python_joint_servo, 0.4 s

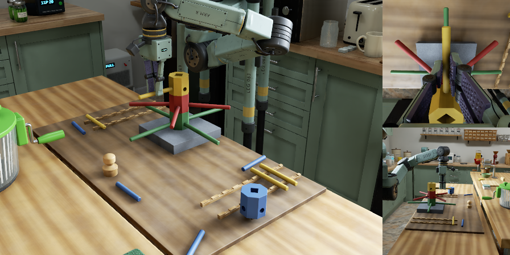R joints -62 109 62 113 61 106 -31, 608 3 183, 0 0 -100, -48 -88 0, 11. Torso joints 601. Base. Camera 1665 547 621, -84 -35 -43, -38 92 -1
arm.servo_j([-1.088, 1.900, 1.085, 1.974, 1.057, 1.851, -0.545])
arm.gripper.move(0.011)
torso.move(0.601)
base.move(0.000, 0.000, 0.000)

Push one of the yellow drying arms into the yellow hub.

arm.servo_j([-1.132, 1.930, 1.089, 1.998, 1.026, 1.819, -0.528])
arm.gripper.move(0.006)
